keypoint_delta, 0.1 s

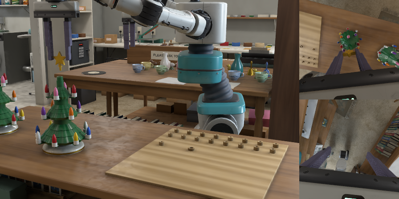R -101 172 1953, 0 100 0, 17 0 99, 128. L -281 139 1197, 0 100 1, -100 0 9, 44. Base. Camera 1203, 0 23 97, 100 0 0

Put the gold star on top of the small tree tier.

R500499500 L498501500505499498494500500 B500500500
